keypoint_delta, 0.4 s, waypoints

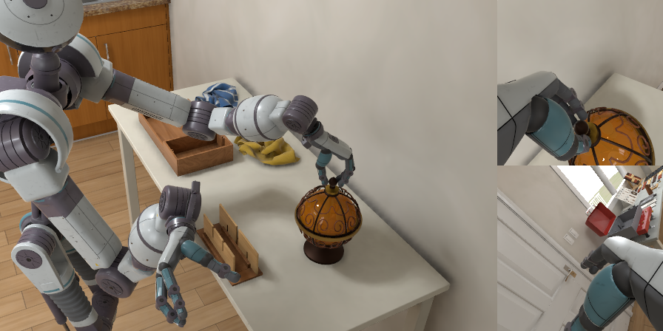R -63 901 782, 69 25 -68, -70 0 -71, 119, tips 21 -14 152, 30 130 154, 6 130 155. L 282 1078 1399, -1 100 -3, -99 -1 -12, 27, tips 22 -36 153, 34 -83 155, 9 -83 154. Base. Camera 1379, 1 59 80, 100 -2 0

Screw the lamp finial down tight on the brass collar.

R500500500t500500500 L500500496513501496491500511t501491498i500503499m500504500 B500500500
